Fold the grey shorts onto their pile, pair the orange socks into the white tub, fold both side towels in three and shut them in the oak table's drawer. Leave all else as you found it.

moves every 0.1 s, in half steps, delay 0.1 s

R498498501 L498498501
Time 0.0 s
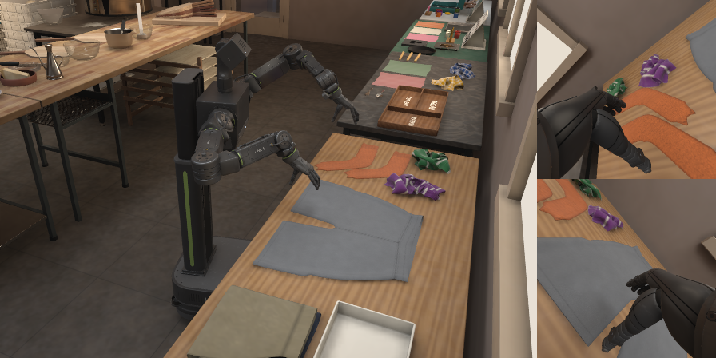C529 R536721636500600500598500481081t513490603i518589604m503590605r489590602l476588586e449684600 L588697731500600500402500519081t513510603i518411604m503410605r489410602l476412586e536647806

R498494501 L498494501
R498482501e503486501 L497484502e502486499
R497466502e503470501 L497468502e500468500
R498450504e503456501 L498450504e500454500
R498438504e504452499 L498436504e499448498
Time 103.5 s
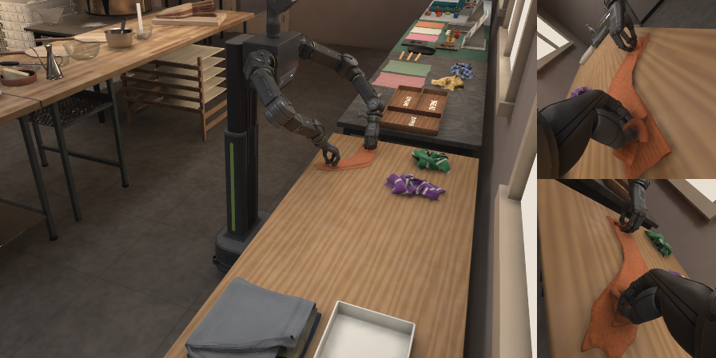C529 R574746727499600500598501519016t512528604i518553606m503559605r488559603l475560593e512663670 L627746768504600496536503593022t513476604i518442606m502442607r488441604l474440593e606670850

R492500498t500489500i499514499r501506499l502507499 L500498507t500509500i500494500m501494499l502494499
R492500498i499510499m500504500 L500498507t500502500
R490500500i499507499 L500500507
R490498500 L501500509
R490498500 L501500509
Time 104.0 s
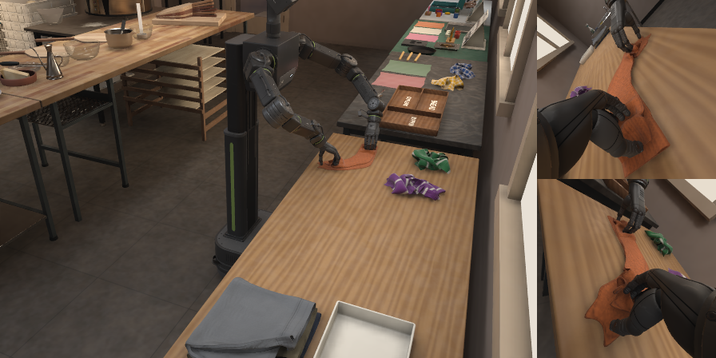C529 R572746726500600500598500519047t513511605i517571604m503570605r490568602l477570592e510663670 L627746769504600496536503593045t513489605i518432606m503432606r489432602l477430592e606670851

R490500500m501498500 L501498509
R490500500i500500501 L501498509
R490500500i500499501 L501498509
R490498500i500498501m500498500 L501498509
R490500500i500497500m500498499 L501500509
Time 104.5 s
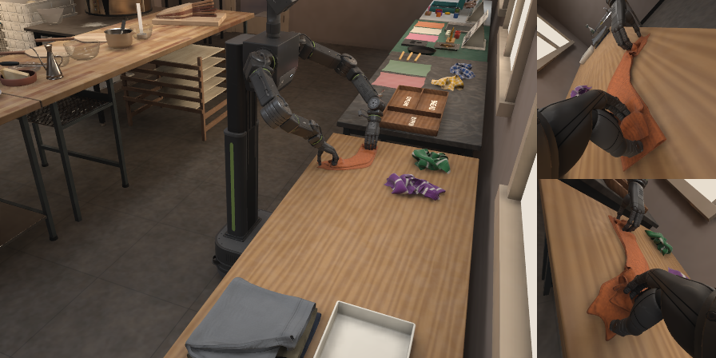C529 R570746726500600500598500519047t513511605i517571605m504569605r490568602l477570592e509663669 L628746771504600496536503593044t513489605i518432606m503432606r489432602l477430592e605670852

R492500498m500498499 L500500507
R492496498i500498500 L500496507
R490480500i500498500m500499500 L501478509e506482508
R489462498e493472490 L502460511
R500446493 L502444511500492500500
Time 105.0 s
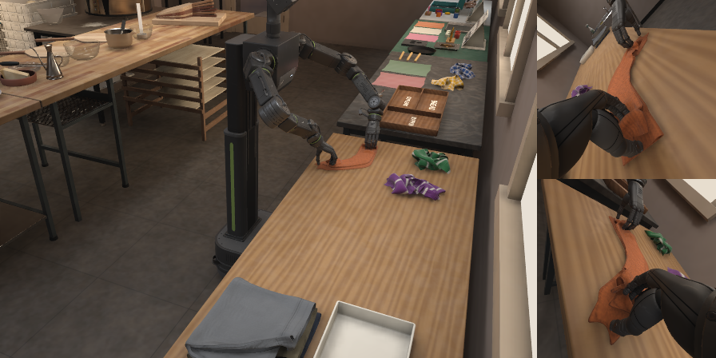C529 R569744725499600500598501519044t513511605i517568605m504567605r490568602l477570592e507662669 L629745773504600496536503593044t513489605i518432606m503432606r489432602l477430592e605669853

R511440485m500501501 L501438512501484502500
R520440479 L501436509502480503500
R522440480 L501436509503478505500
R523440477 L502436511503478505500
R523440477 L502434511502478503500
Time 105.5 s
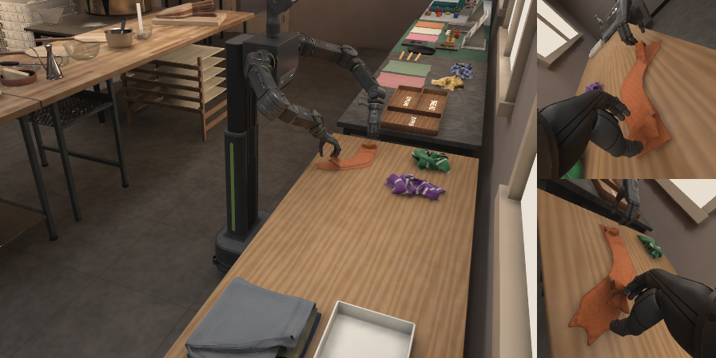C529 R572732722499600500598500519044t513511605i517567605m504568606r490568602l477570592e506654666 L629731775503600498524502597044t513489605i518432606m503432606r489432602l477430592e607661859

R524440479 L502434511502478503500
R522442480e499456496 L501438509502478503500e502458518
R515460487e502468499 L499456506502484503500e502470511
R507480493e501482497
Re506494501
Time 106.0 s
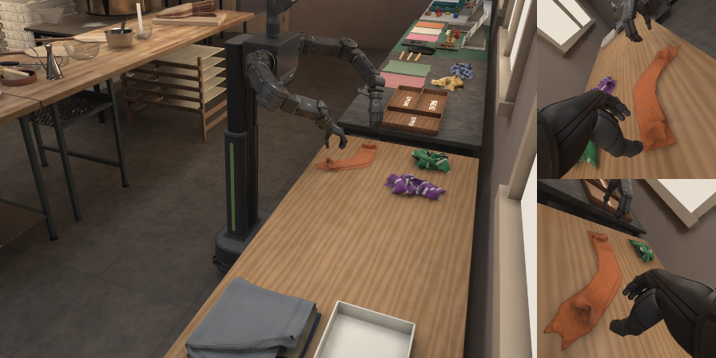C529 R576720718500600500598500519044t513511605i517567605m504568606r490568602l477570592e505645665 L630719777500600500509500600044t513489605i518432606m503432606r489432602l477430592e607652864

hold
R498498501
hold
hold
R518506512499492498500t500497500i500503500m500503500r500503500l500503500
R539514522499486498500t500496500i500505500m500504500r500504500
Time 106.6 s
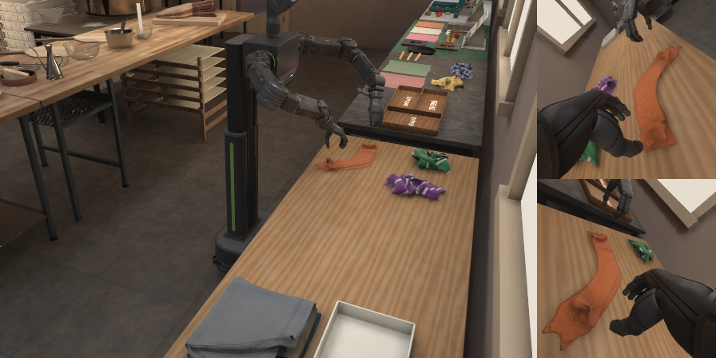C529 R577720717500600500598500519045t513511605i517567605m504568606r490568602l477570592e505644665 L630719777500600500509500600044t513489605i518432606m503432606r489432602l477430592e607652865

R554520529500480500500
R558522531500478500500l500502500
R557522534502478499500
R554520533501478497500 L498498501
R554520533501478497500
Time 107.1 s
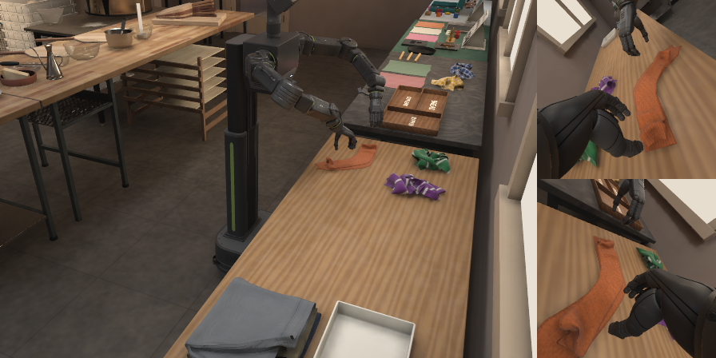C529 R589725723499600500594500534052t513507605i517572605m504572606r490572602l477574592e518644669 L630719777500600500509500600044t513489605i518432606m503432606r489432602l477430592e607652865

R556520532499478498500
R558520531499478498500e579488545
R555522530499480498500e576482547
R546532529499480498500e570494549
R537544526500480500500e563504549
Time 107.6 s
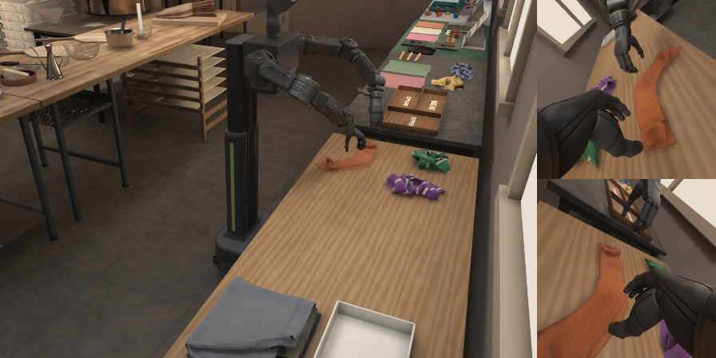C529 R601730730500600500587500549053t513507605i517572605m504572606r490572602l477574592e534643677 L630719777500600500509500600044t513489605i518432606m503432606r489432602l477430592e607652865

R531552520500480500500e560512551
R527554518502482499500e556512554
R518550512501488497500e541518542
R507544507e524526527
R499528503499498498500e508524512
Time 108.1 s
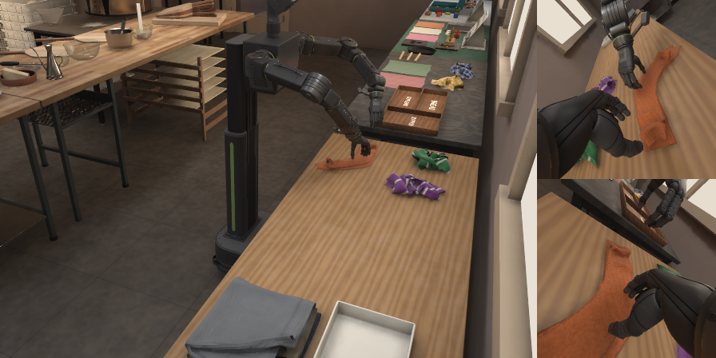C529 R608741734500600500580500560053t513507605i517572605m504572606r490572602l477574592e546645687 L630719777500600500509500600044t513489605i518432606m503432606r489432602l477430592e607652865

R497512499e503514505
Re501506502
R497500499
hold
hold
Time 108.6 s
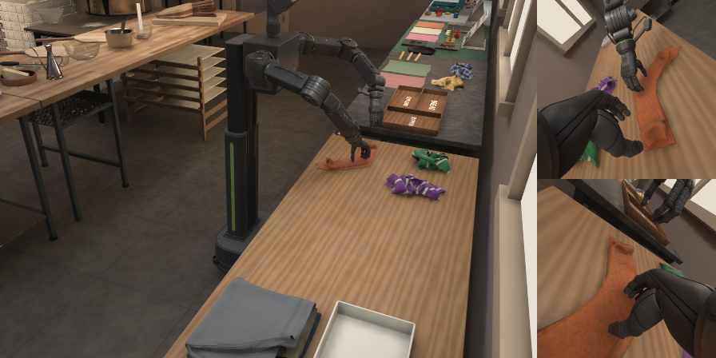C529 R608744734501600500580500560053t513507605i517572605m504572606r490572602l477574592e547648688 L630719777500600500509500600044t513489605i518432606m503432606r489432602l477430592e607652865

hold
hold
R496498501
R494498502
hold
R496498501
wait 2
R496500501
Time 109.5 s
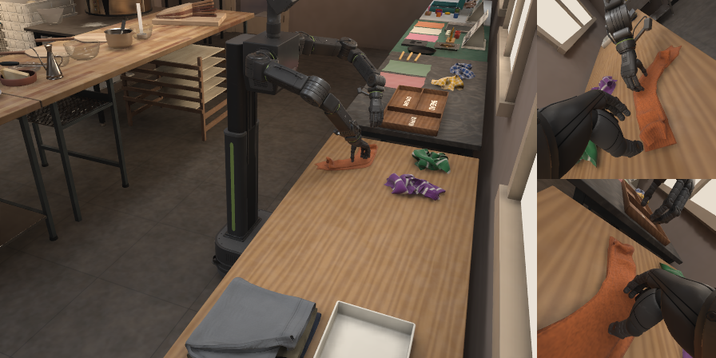C529 R608744734501600500580500560053t513507605i517572605m504572606r490572602l477574592e547648688 L630719777500600500509500600044t513489605i518432606m503432606r489432602l477430592e607652865

R496506501501500502500
R496514501
R496514501
R496512501
R496508501
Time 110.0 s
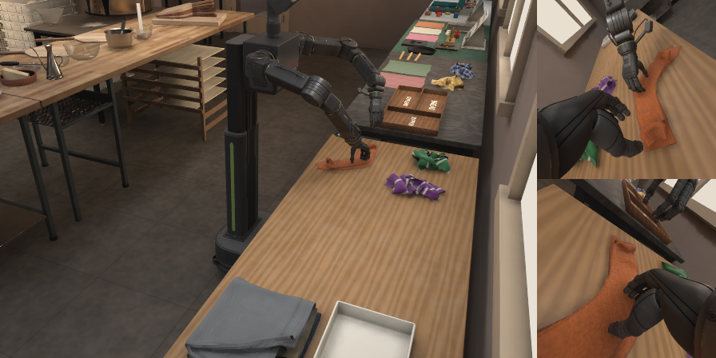C529 R608746734500600500580500560053t513507605i517572605m504572606r490572602l477574592e548649689 L630719777500600500509500600044t513489605i518432606m503432606r489432602l477430592e607652865

R496506501
R496506501
R497506499
Rm500501500
hold
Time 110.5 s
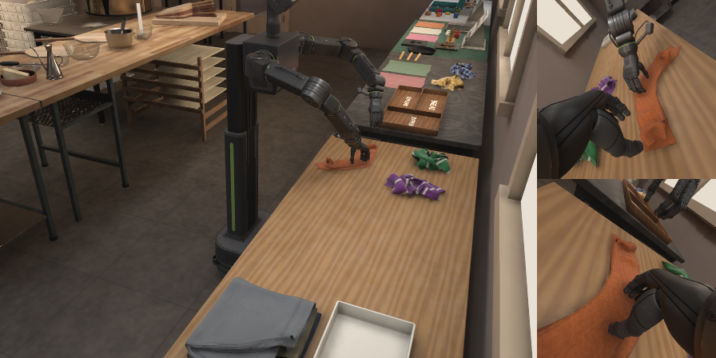C529 R608747734500600500580500560053t512507605i517572605m504571605r490572602l477574592e548650689 L630719777500600500509500600044t513489605i518432606m503432606r489432602l477430592e607652865

hold
Rt500504500i500495500m500495500r500495500l500495500
R496506501
Ri500495500r500495500
Rt500504500i500495500m500495500r500495500l500496500
R494504499i500495500r500495500l500496500
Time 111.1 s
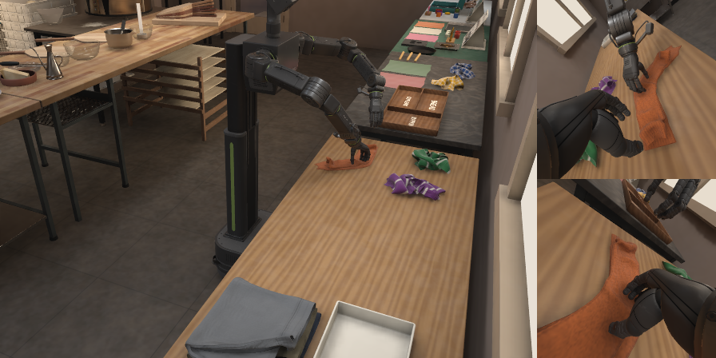C529 R608747734500600500580500560048t512508605i517568605m504568605r490567602l477569592e548650689 L630719777500600500509500600044t513489605i518432606m503432606r489432602l477430592e607652865

Rt500504500i500495500m500496500r500495500l500496500
Rt501505500i500495500m500496500r500495500l500496500
R497506499i500495500m500496500r500495500l500496500
Rt500505500i500495500m500496500r500495500l500496500
Rt500505500i500495500m500496501r500495500l500495500
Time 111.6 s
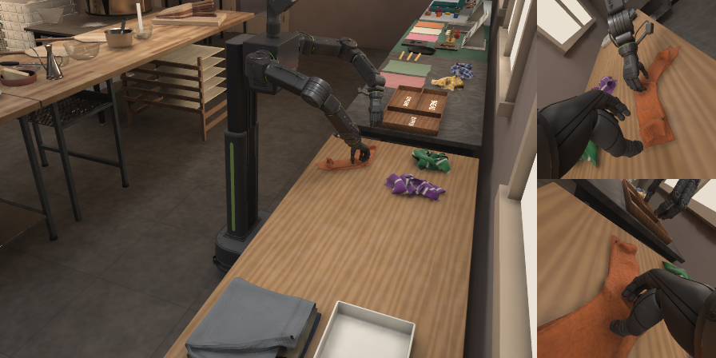C529 R608747734500600500580500560040t512511605i517563605m504562605r490560602l477563592e548650689 L630719777500600500509500600044t513489605i518432606m503432606r489432602l477430592e607652865

Rt500506500i500495500m500496501r500494500l500495500
Rt500506500i500495500m500496500r500494500l500495500
R494506499t500506500i500495500m500495500r500494500l500495500
Rt500507500i500494500m500495500r500494500l500495500
R494504499t500507500i500494500r500494500l500494500
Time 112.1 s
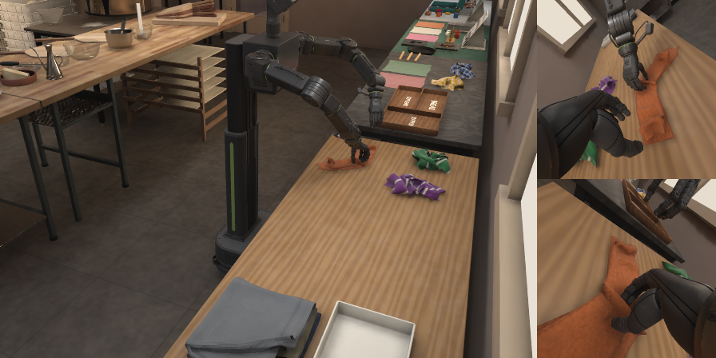C529 R608747735500600500580500560029t512515605i517557606m504556605r490551603l477556592e548650690 L630719777500600500509500600044t513489605i518432606m503432606r489432602l477430592e607652865

Rt501507499i500494499m500495500r500494500l500494500
R496506498t501508499i500494499m500496500r500494500l500494500
Rt501507500i500494500m500496501r500494499l500494500
Rt500506500m500496500r500494499l500494500
Rt500506500i500495500m500496500l501494500
